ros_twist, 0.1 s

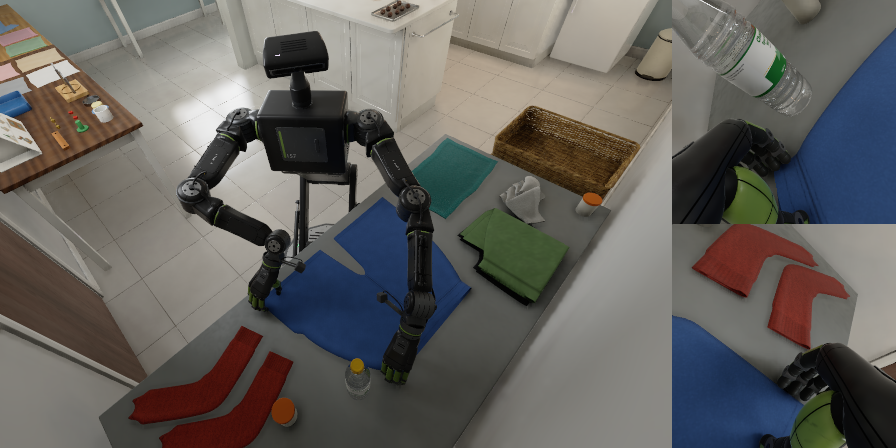R 535 -65 816, 1 0 -100, 87 -49 1, 50, tips 14 13 124, 21 78 125, 4 78 125, -12 79 122, -27 81 110. L 696 340 816, 5 9 -99, -88 48 0, 51, tips 15 -13 125, 21 -78 125, 4 -79 125, -12 -79 122, -27 -81 110. Base. Camera 998 274 1822, -62 -13 -78, -12 99 -6

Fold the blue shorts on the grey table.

right_twist: {linear: {x: 0.000, y: 0.000, z: 0.000}, angular: {x: 0.00, y: 0.00, z: 0.00}}
right_gripper: {position: 0.032}
right_thumb: {thumb_x: 0.000, thumb_y: 0.000, thumb_z: 0.000}
right_index: {index_x: 0.000, index_y: -0.027, index_z: 0.000}
right_middle: {middle_x: 0.000, middle_y: -0.027, middle_z: 0.000}
right_ring: {ring_x: 0.000, ring_y: -0.026, ring_z: 0.000}
right_little: {little_x: 0.000, little_y: -0.023, little_z: 0.000}
left_twist: {linear: {x: 0.000, y: 0.000, z: 0.000}, angular: {x: 0.00, y: 0.00, z: 0.00}}
left_gripper: {position: 0.033}
left_thumb: {thumb_x: 0.000, thumb_y: 0.000, thumb_z: 0.000}
left_index: {index_x: 0.000, index_y: 0.032, index_z: 0.000}
left_middle: {middle_x: 0.000, middle_y: 0.025, middle_z: 0.000}
left_ring: {ring_x: 0.000, ring_y: 0.026, ring_z: 0.000}
left_little: {little_x: 0.000, little_y: 0.024, little_z: 0.000}
cmd_vel: {linear: {x: 0.000, y: 0.000}, angular: {z: 0.00}}
